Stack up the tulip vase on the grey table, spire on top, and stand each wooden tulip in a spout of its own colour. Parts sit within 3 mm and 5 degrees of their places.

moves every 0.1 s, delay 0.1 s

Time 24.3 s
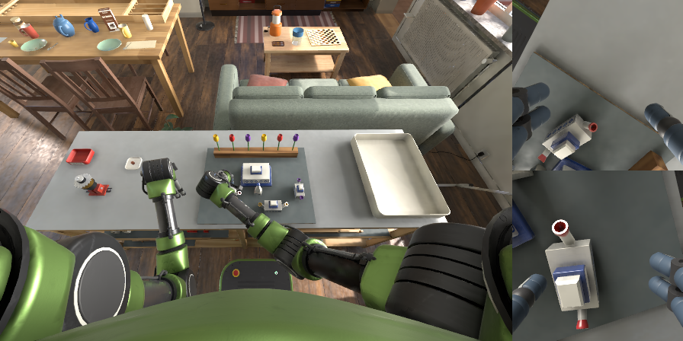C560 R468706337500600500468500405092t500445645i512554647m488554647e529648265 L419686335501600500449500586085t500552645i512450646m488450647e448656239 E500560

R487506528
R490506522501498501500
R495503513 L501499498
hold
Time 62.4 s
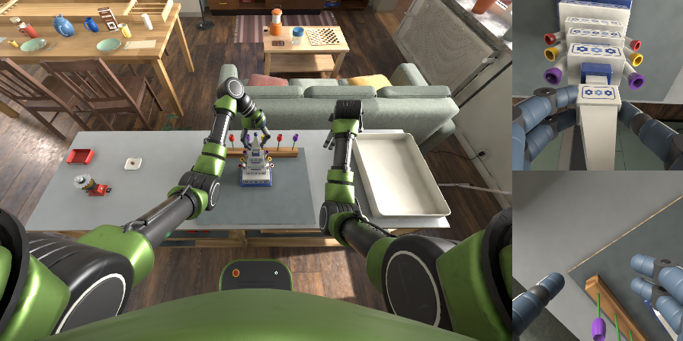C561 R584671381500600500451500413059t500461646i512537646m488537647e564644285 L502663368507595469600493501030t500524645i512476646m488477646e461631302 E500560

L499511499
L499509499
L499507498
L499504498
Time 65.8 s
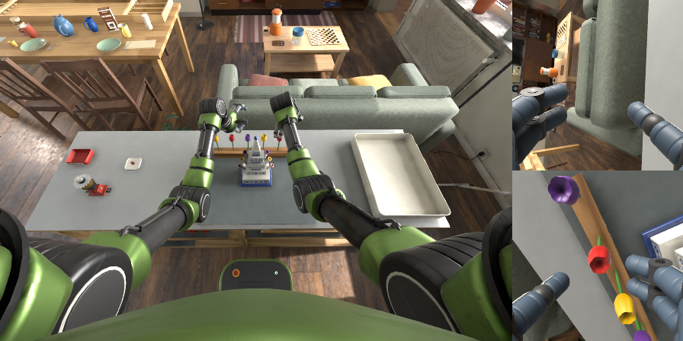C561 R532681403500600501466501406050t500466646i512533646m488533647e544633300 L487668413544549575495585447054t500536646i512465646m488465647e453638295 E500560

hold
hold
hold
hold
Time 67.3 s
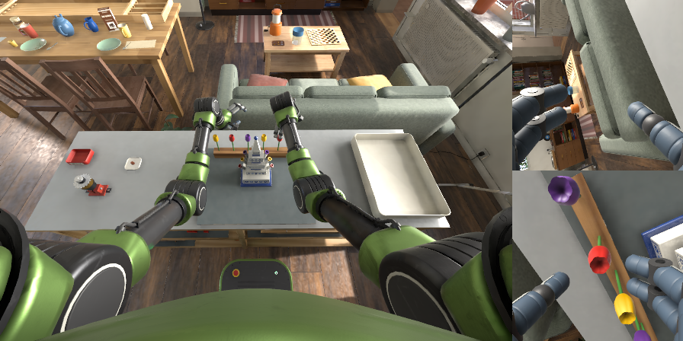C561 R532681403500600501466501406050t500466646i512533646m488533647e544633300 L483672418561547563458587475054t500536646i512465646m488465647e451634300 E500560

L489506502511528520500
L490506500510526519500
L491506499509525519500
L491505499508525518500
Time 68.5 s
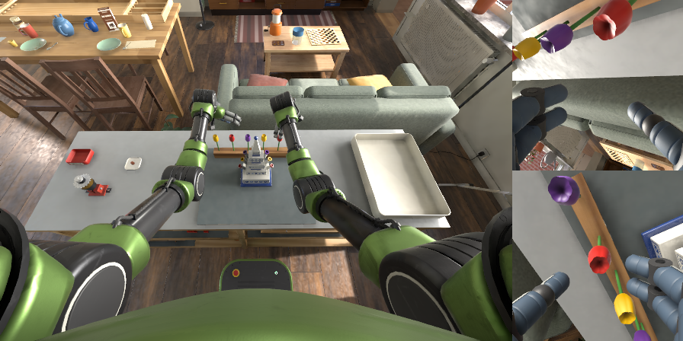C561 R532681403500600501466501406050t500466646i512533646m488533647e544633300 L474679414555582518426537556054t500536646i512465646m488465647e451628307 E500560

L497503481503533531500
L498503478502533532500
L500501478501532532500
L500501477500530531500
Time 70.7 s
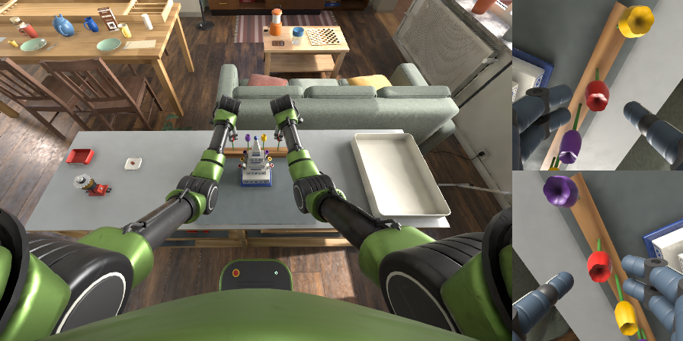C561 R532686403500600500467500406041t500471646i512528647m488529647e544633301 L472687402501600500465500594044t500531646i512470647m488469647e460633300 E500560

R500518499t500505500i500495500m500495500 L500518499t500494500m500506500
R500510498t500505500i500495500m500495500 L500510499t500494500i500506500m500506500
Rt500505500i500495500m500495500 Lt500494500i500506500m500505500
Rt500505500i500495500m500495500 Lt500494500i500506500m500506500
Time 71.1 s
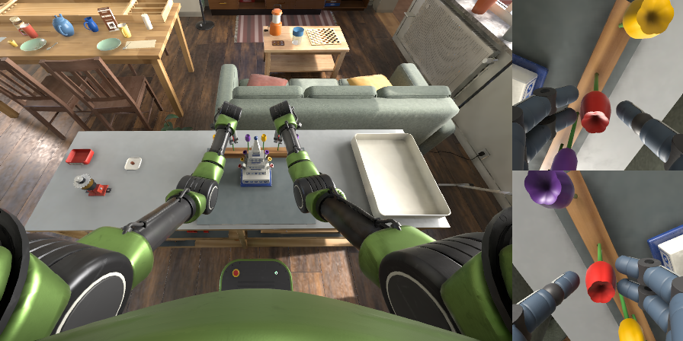C561 R532692403500600500467500406030t500476646i512523647m488523647e544633300 L472693402501600500465500594030t500524646i512476647m488476647e460633300 E500560

Rt500505500i500495500m500495500 Lt500494500i500506500m500506500
Rt500505500i500495500m500495500 Lt500494500i500506500m500506500
Rt500505500i500495500m500495500 Lt500497500i500506500m500506500
R500495499t500502500i500499500m500499500 L500495499t500496499i500503499m500503499
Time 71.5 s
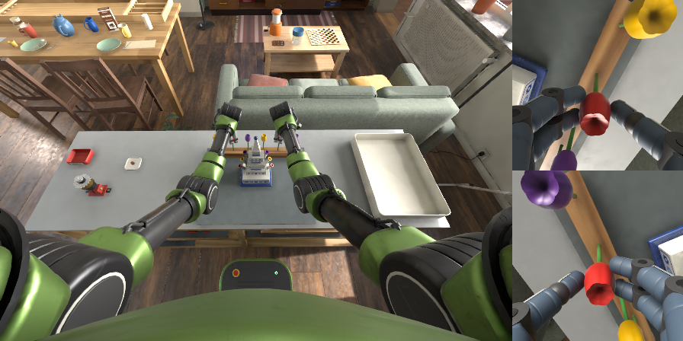C561 R532692403500600500467500406021t500481646i512518647m488519647e544633301 L472693402501600500465500594020t500519646i512482647m488481647e460633300 E500560

R500487499t500507497i500496498m500495498 L500487499t500491496i500506497m500506497
R500477499t500512495i500492497m500491497 L500478499t500485494i500510496m500509496
R500470499t500515494i500489496m500489496 L500470499t500485493i500511495m500511496
R501467497500500501500t500513494m500489496 L499468497i500512496
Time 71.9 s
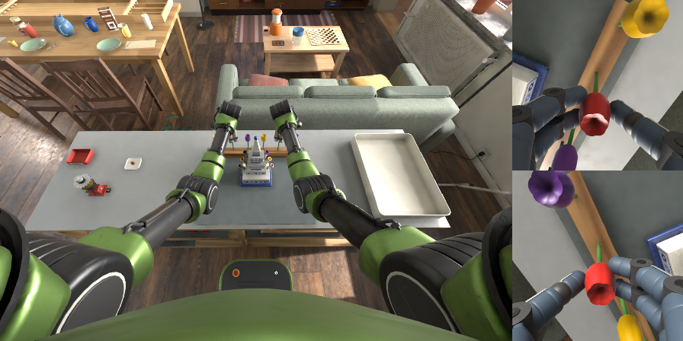C561 R532688402500600500467500406018t500483645i512518647m488519647e544633300 L472689402501600500465500594018t500517645i512482647m488482647e460633300 E500560

R502466496500500502500t500513495i500488496m500488496 L498467495500500498500m500512496
R507468490499501506500 L494469489500500494500
R513472481499503511500 L488472480500500489500t500487495
R518477471498504516500 L482477471500500484500
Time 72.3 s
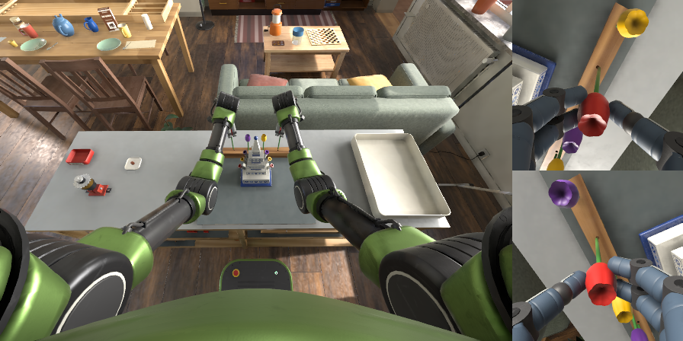C561 R533677401496600500466499406018t500483645i512517646m488518647e547634299 L471678400505600501465501594017t500517645i512482647m488482647e458635298 E500560

R521481465498504520500 L479480465500500480500
R523483462497505522500 L477483461500500478500
R524486462497505523500 L477485461500500477500
R523489462497505523500 L478488461500500476500
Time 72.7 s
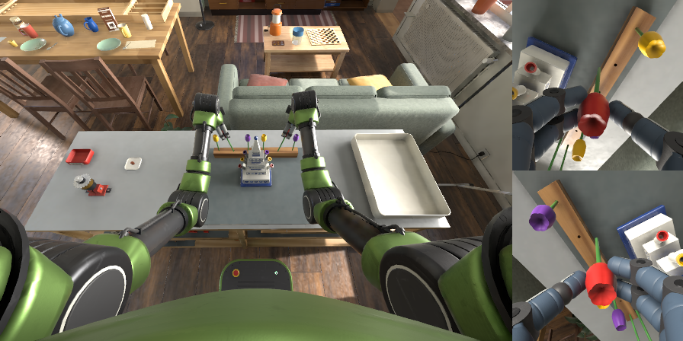C561 R540671390474596499462489408018t500483645i512517646m488518647e555641290 L465672389527596501466509594017t500517645i512482647m488482647e449643288 E500560

R523492461497505524500 L478491460500500476500
R521494460497505523500 L479493459500500477500
R520496460497505521500 L481496459500500479500
R515499464498504517500 L486499463500501483500
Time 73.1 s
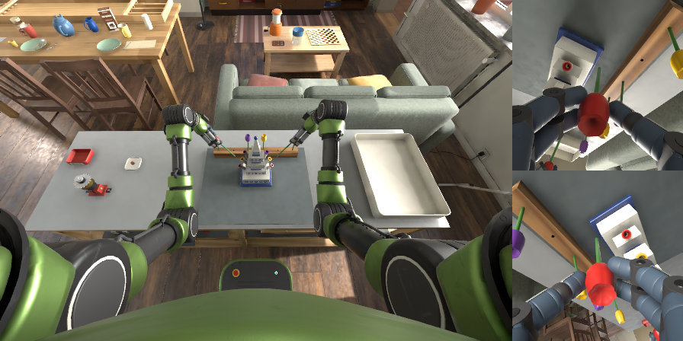C561 R547668377449586499462476411018t500483645i512517646m488518647e562647280 L458669376551586501469517594017t500517645i512482647m488482647e442648277 E500560

R508504471498503513500 L493504471500501487500
R503506481499501509500 L498506481500500491500
R500505490 L500505490
hold
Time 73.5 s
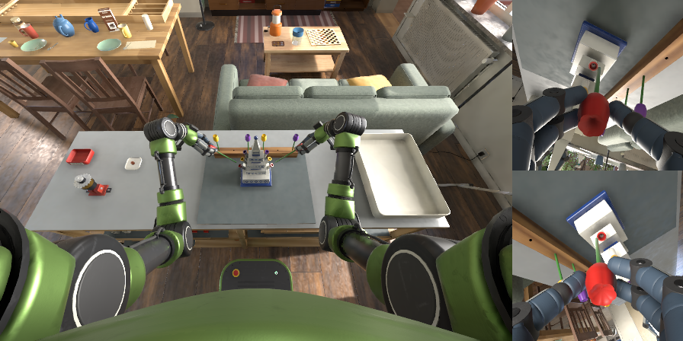C560 R549669369437577499463469413018t500483645i512517646m488518647e563650274 L456669368563577501472521594017t500517645i512482647m488482647e441651270 E500560

hold
hold
hold
hold
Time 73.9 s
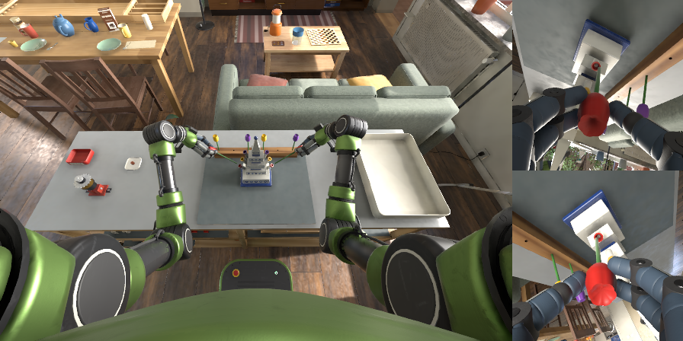C560 R549670368436577499463468413018t500483645i512517646m488518647e563650273 L456670367564577501473522594017t500517645i512482647m488482647e441651269 E500560

hold
R499501499499500501500 L501502499499501499500
R497503499 L503504500498502498500
R496505499498500502500 L504505500497502498500
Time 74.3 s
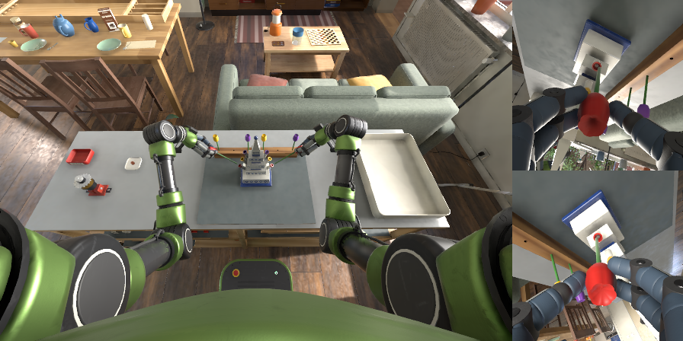C560 R549670368436576498464467413018t500483645i512517646m488518647e563650273 L456670367565576500474523594017t500517645i512482647m488482647e441651270 E500560

R495505499 L504506500497502498500
R494507499 L506507499
R491510499499499501500 L509510499
R489513499 L511512499
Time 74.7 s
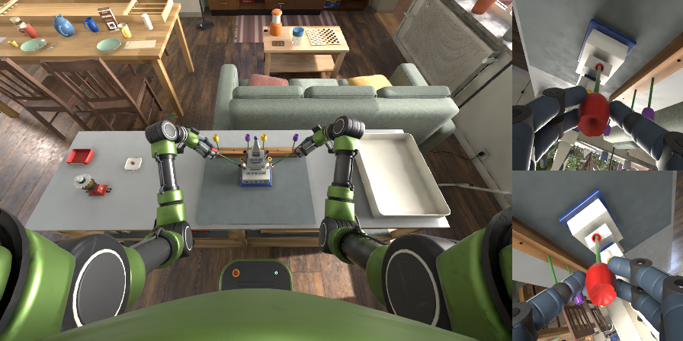C560 R547673368434575497464465413018t500483645i512517646m488518647e563650273 L458673367566575497476526594017t500517645i512482647m488482647e441651271 E500560

R488514499500500501500 L512514499
R489514499 L511514499500500499500
R490514498500500502500 L510514499500500498500
R493512499500500502500 L507512499
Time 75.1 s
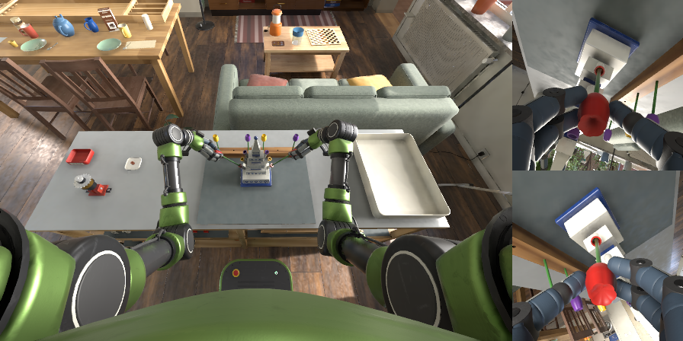C560 R543677368434575496465465413018t500483645i512517646m488518647e562650272 L462678368567574496476526594017t500517645i512482647m488482647e442651269 E500560

R496510499500500503500 L504510499500500497500
hold
Rt500512496m500487496
Lt500488496i500513495
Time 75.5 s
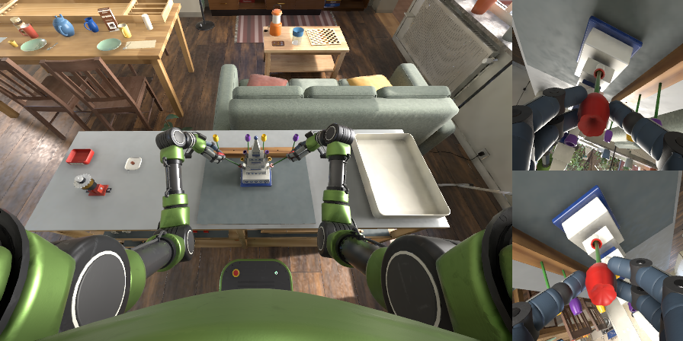C560 R542680368432573496466464413018t500483645i512517646m488518647e562650271 L463681368569573496477527593017t500517645i512482647m488482647e442651269 E500560

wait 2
Rt500506498i500494498m500494498 Lt500494498i500506498m500506498
R501499499t500501500i500501500m500501500 L499499499t500499500i500500501m500499500
R502498499t500499500i500502500m500502500 L499498499t500501500i500498500m500498500
R502497499t500497500i500503500m500503500 L498497499t500502500i500497500m500497500
R503496499t500496500i500503500m500503500 L498496499t500504500i500496500m500497500
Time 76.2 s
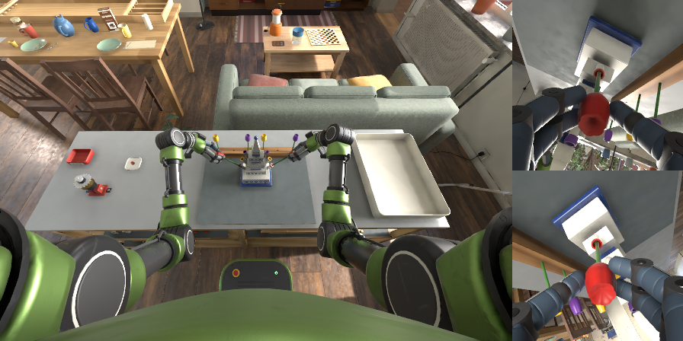C560 R542680368432573496466464413021t500482646i512519647m488520647e562650271 L463680368569572496477527593021t500518645i512481647m488480647e442651269 E500560

R505493499t500491500i500508500m500507500 L495493499t500509500i500492500m500492500
R511486499501500499500t500486500i500513500m500512500 L489486498501500502500t500515500i500487500m500488500
R517477500501499497500 L482479498501500505500
R519469505501499493500 L479476500501500508500t500508500
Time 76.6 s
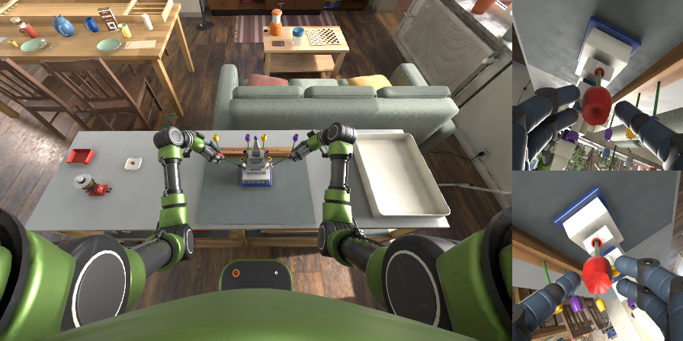C560 R545677368432573497466464413040t500471646i512528647m488528647e563650272 L460678367568573497476526594040t500529645i512471647m488471647e441651270 E500560

R516466511501498490500 L478477502500500510500
R504470520502498487500 L483484508500500512500
R489478528502497485500 L487490516500500513500
R473488534502496482500 L492497525500500516500
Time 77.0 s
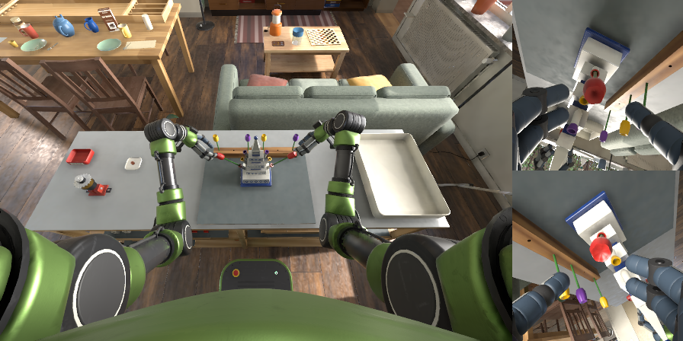C560 R549667373441581497464470412050t500466646i512533647m488533647e563647281 L453671369559581497473522594050t500534645i512466647m488467647e440649274 E500560

R461497537503496480500 L495501532501500519500
R454504537503496478500 L499504537501500521500
R451509536504496477500 L501506539501500523500
R450514534504495476500 L503508540501500524500
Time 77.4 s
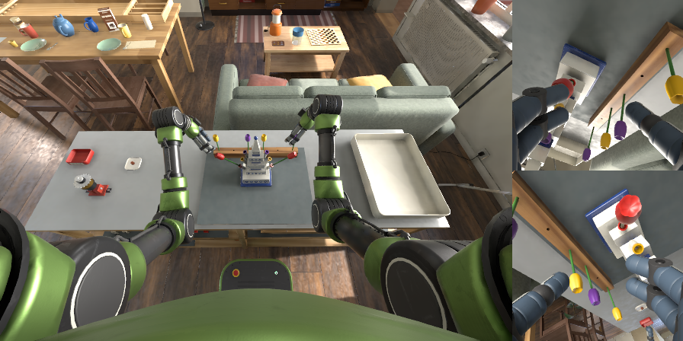C561 R537667385461592496462480410050t500466646i512533647m488533647e554641291 L452672380541591498469516594050t500534645i512466647m488467647e443645284 E500560

R450518533504495476500 L503510540502500524500
R450522531504496478500 L504511540502500523500
R453524528504496480500 L504513539502500521500
R462524521503497485500 L504514533501500517500
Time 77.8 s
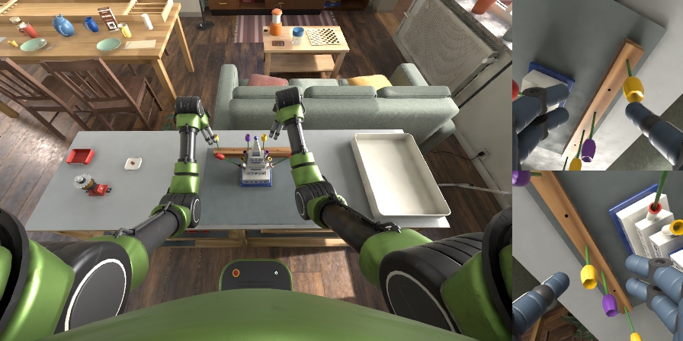C561 R521674397487599498464494407050t500466646i512533647m488533647e541633300 L452676394515599498466507594050t500534645i512466647m488467647e449638295 E500560

R474521514503498490500 L503514524501500513500
R486514507502499494500 L502510513
L502504505501500504500
hold
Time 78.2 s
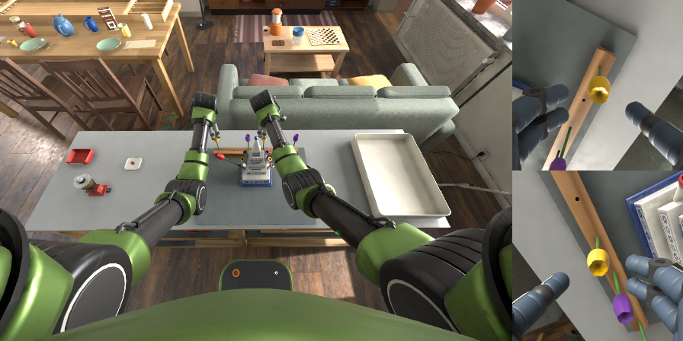C561 R513680402500600500466500406050t500466646i512533647m488533647e535628303 L453681402501600499466501594050t500534645i512466647m488467647e452635299 E500560

L501499499
hold
hold
hold
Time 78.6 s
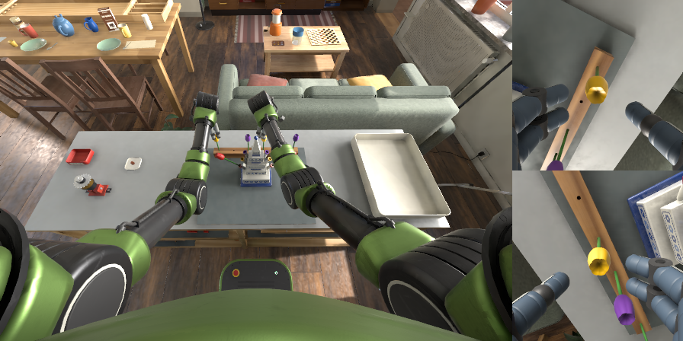C561 R512681402500600501466501406050t500466646i512533647m488533647e535628303 L453681402500600499466501594050t500534645i512466647m488467647e452635300 E500560

R501508499t500504500i500496500m500495500 L500508499t500496500i500505500m500504500
R501517499t500505500i500495500m500494500 L500517499t500495500i500506500m500505500
R501525499500499501500t500505500i500495500 L499525498501499500500m500505500
R500527499t500505500i500495500m500494500 L500526499t500495500i500506500m500505500
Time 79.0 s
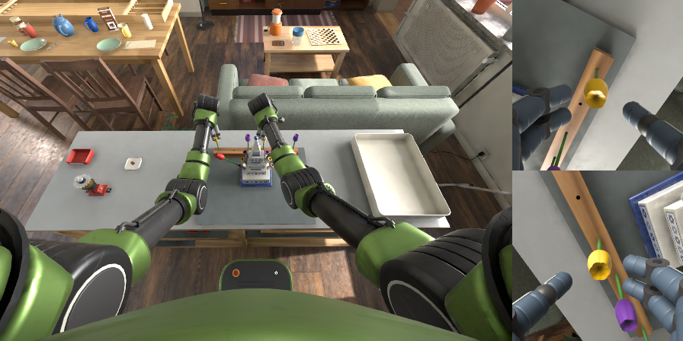C561 R513685402500600501466501406042t500470646i512529647m488528647e535628303 L452685402500600500466500594042t500530645i512471647m488471647e452635299 E500560

R500523499t500505500i500495500m500494500 L500523499t500495500i500506500m500505500
R500518499500500500500t500505500i500495500m500494500 L500518499t500495500i500506500m500505500
Rt500505500i500495500m500494500 L500510498t500495500i500506500m500505500
Rt500505500i500495500m500494500 Lt500495500i500506500m500505500
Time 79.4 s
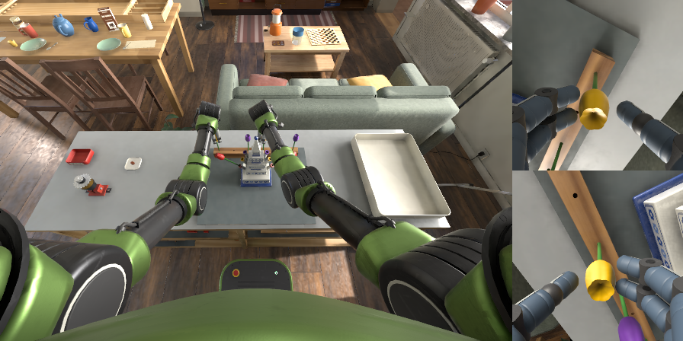C561 R512692402499600500466500406030t500475646i512524647m488522647e535627304 L452692402500600500465500594031t500525645i512477647m488476647e452635299 E500560

Rt500505500i500495500m500494500 Lt500495500i500506500m500505500
Rt500505500i500495500m500494500 Lt500495500i500506499m500505500
Rt500505500i500495500m500494500 L501499499t500495500i500506499m500505500
R501500499t500501500i500495500m500498499 Lt500499500i500501500m500505500
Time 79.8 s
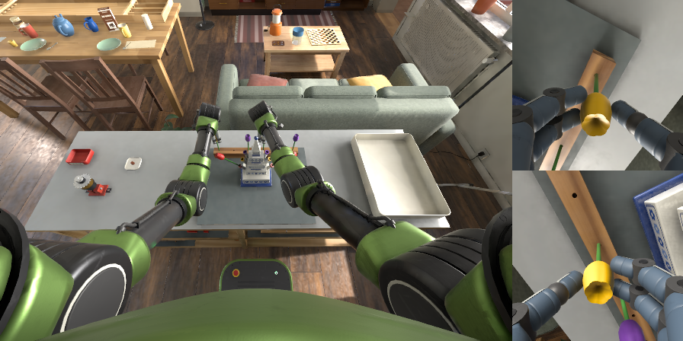C561 R512692403499600500466500406021t500480646i512519647m488517648e535627304 L452693402500600500465500594021t500520646i512483647m488481647e452635299 E500560

Ri500498500m500499499 Lt500499499i500502499m500501499
Rt500506498i500496499m500494498 Lt500493497i500505498m500504498
R501495498t500513495i500493497m500490496 L500495499t500488496i500509497m500508497
R501487498t500512496m500490497 L500487499t500485494i500511496m500511496
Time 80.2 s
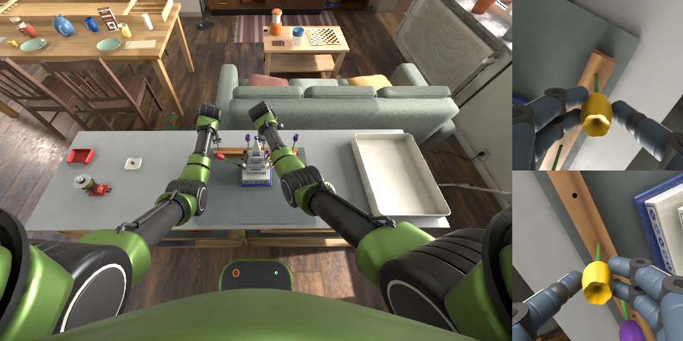C561 R513692403499600500466500406019t500481646i512517647m488516647e535627304 L452693402500600500465500594019t500519645i512484647m488482646e452635299 E500560

R500478499 L500477499t500486495
R500471498 L501470498t500487495i500511496
R500466498500500501500 L501465498500500499500
R501462498500500502500 L501461497500500497500
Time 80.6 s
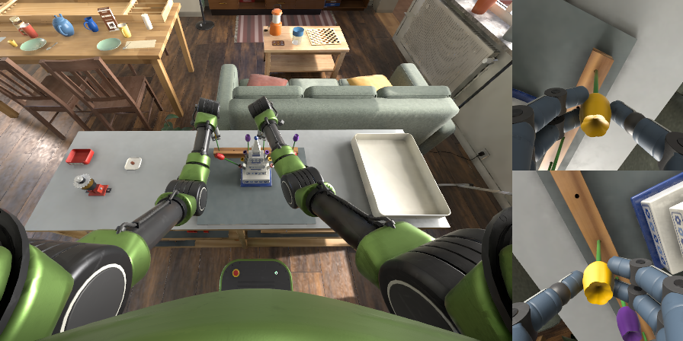C561 R512684402499600501466500406018t500481645i512517647m488516647e535628303 L452684402500600500465500594018t500518645i512484646m488482646e452635299 E500560

R504456496500500504500 L502456491500500494500
R508449492500500508500 L505450481500500489500
R515444484500500511500 L509448469500500485500
R522443476499500515500i500492497 L513449458500500482500
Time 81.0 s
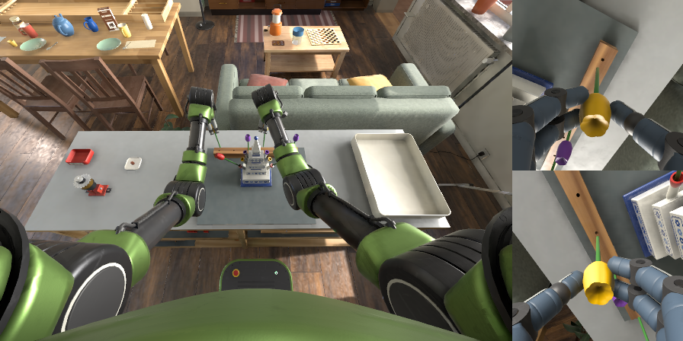C561 R514668400492600501466498406018t500481645i512517647m488516647e538630301 L454669397511599501465503594018t500518645i512484646m488482646e450637296 E500560

R528448467499499517500t500512496i500491497m500489496 L516453451500500480500
R534455460499499518500t500513495i500490497m500488496 L518458446499500479500
R539464454499499518500t500514494i500490496m500487495 L520465445499500479500
R541473450499499518500 L522473446499500481500
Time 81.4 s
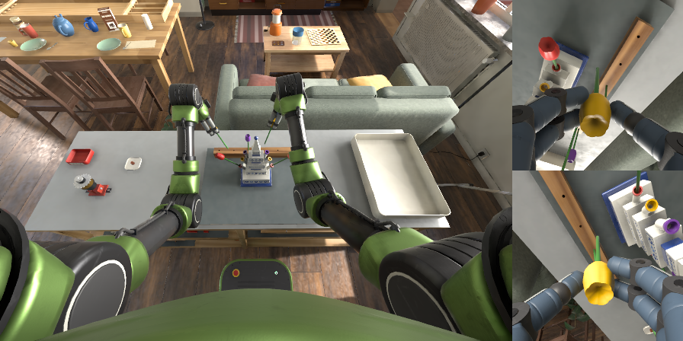C561 R524653389472596501468491406018t500482645i512517647m488516647e547637296 L460654381533594501466511594018t500518645i512484646m488482646e447642289 E500560

R540482450499499517500t500513495i500489496 L521483454499500485500
R537491451499500514500 L519494465499500490500
R530499459499500511500 L514500478499500494500
R519507469499500508500
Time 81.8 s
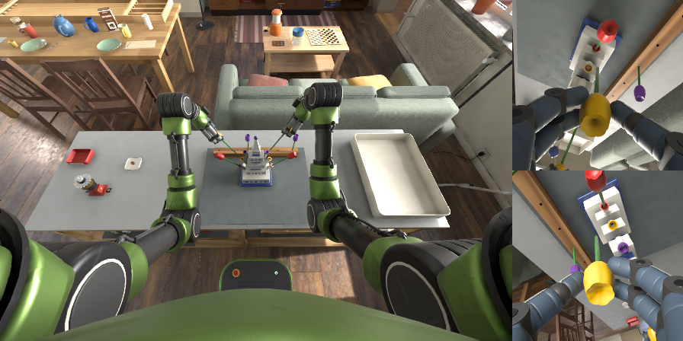C560 R536648373456590500470486406017t500482645i512517646m488516647e556644285 L466650369546589501468516593018t500518645i512484646m488482646e446647280 E500560

R510509481 L503501496
R503507490 L501501499500501499500
hold
hold
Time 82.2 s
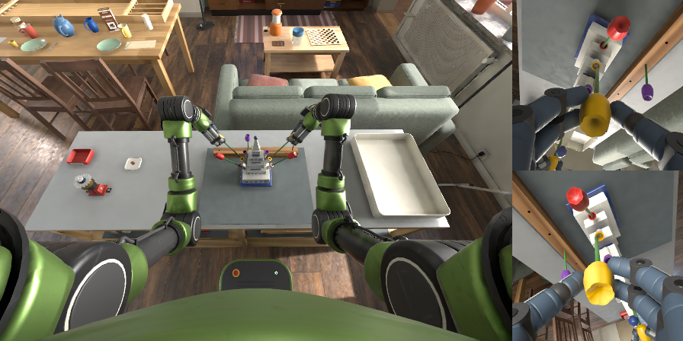C560 R538651369453588500471484406017t500482645i512517646m488516647e558647280 L467651368547588500469516594018t500518645i512484646m488482646e447647279 E500560

hold
L500499498
hold
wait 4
R499501499500499501500 L502504498
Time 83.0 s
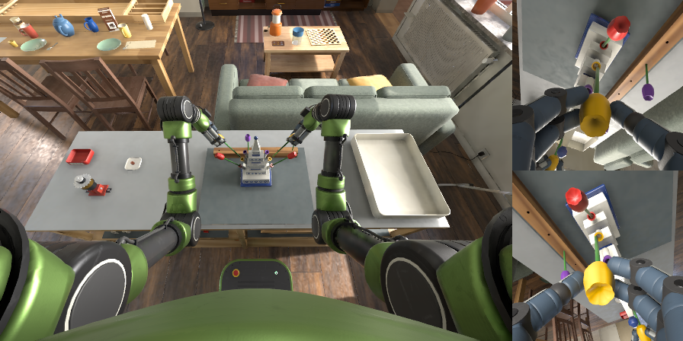C560 R538651369453588499471484406017t500482645i512517646m488516647e558647280 L467651368547588500469516594018t500518645i512484646m488482646e447647279 E500560

R497503498499499502500 L504508497499500499500
R496504498 L506512497
R496505499499500502500 L507513498
R495508499 L508515499
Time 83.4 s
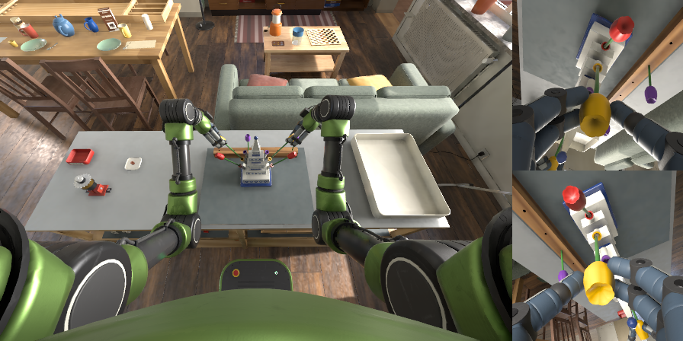C560 R537652368451587498472482406017t500482645i512517646m488516647e558647280 L469654367548588499469517594018t500518645i512484646m488482646e447648278 E500560

R493511499 L508516499
R492514498 L507516499500500499500
R491516498 L506516499500500498500
R492517498500499501500 L504513499500500497500
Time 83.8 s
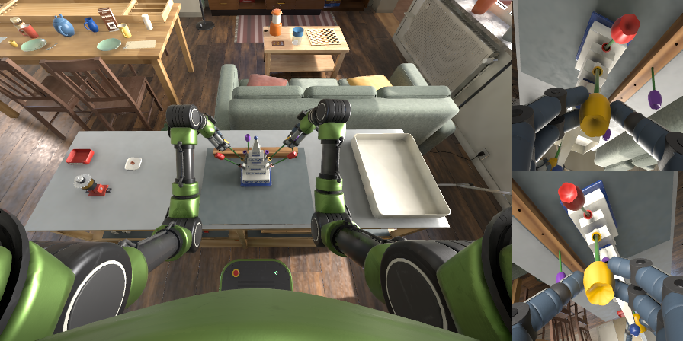C560 R534656368450587498472482406017t500482645i512517646m488516647e557648278 L471660367549587499469518593018t500518645i512484646m488482646e448649275 E500560

R493516499500499502500 L502510499501500497500
R496513499500500503500 L500506499
R498510499500500503500
R500506499
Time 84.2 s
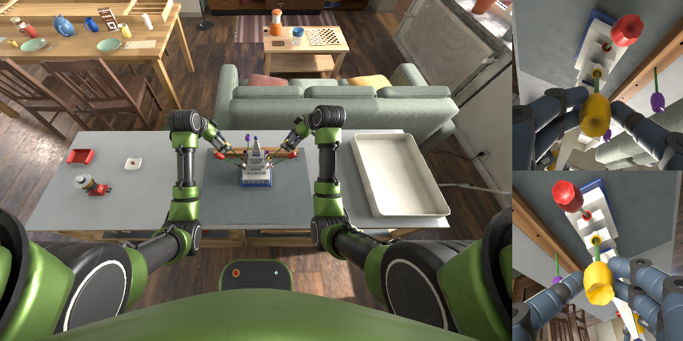C560 R533661368448585497473481406017t500482645i512517646m488516647e557649276 L472663368551586500470518594017t500518645i512484646m488482646e447650273 E500560

hold
hold
hold
Rt500509497i500491497m500490497 L500499499t500491497i500509497m500508497
R501498499t500503499i500497499m500497499 Lt500497499i500503499m500503499
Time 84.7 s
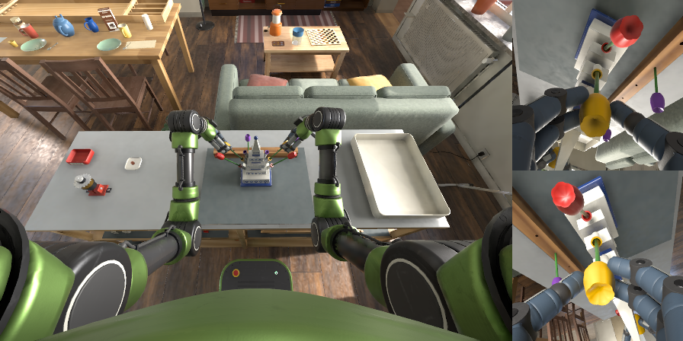C560 R533662369447585497473480406018t500482645i512517646m488516647e557649275 L472663368551586500470518594018t500518645i512484646m488482646e447650273 E500560

Rt500499500i500501500m500501500 L499498499t500501500i500499500m500499500
R502497499t500498500i500502500m500502500 L499497499t500502500i500498500m500498500
R502495498t500497500i500504500m500503500 L498495498t500503500i500497500m500497500
R504492499t500496500i500504500m500504500 L497493498t500504500i500496500m500496500
